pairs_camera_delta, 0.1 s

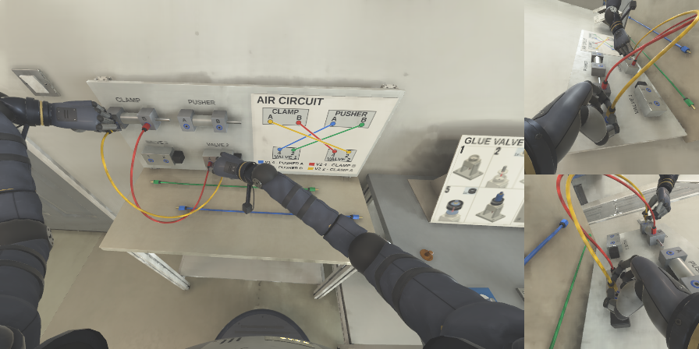R -138 -16 728, -22 -4 97, -94 -26 -23, 3, tips 18 33 106, 20 58 108, 6 45 63, -10 43 56, -22 42 50. L -445 -135 614, 14 -1 99, -99 5 14, 4, tips 17 -33 106, 18 -59 108, 7 -46 62, -10 -43 56, -22 -42 51. Base. Camera 652, 0 -64 -77

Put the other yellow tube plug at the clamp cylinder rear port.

R: position x=+2 y=-3 z=+3 grip=-3 thumb thumb_x=+0 thumb_y=+7 thumb_z=-3 index index_x=+1 index_y=-11 index_z=-7 middle middle_x=+0 middle_y=+0 middle_z=-1 ring ring_x=+0 ring_y=+0 ring_z=+0 little little_x=+0 little_y=+0 little_z=+0 | L: position x=-1 y=-2 z=+3 grip=-4 thumb thumb_x=+0 thumb_y=-7 thumb_z=-5 index index_x=+2 index_y=+11 index_z=-6 middle middle_x=+0 middle_y=+0 middle_z=+0 ring ring_x=+0 ring_y=-1 ring_z=-1 little little_x=+0 little_y=-1 little_z=-1
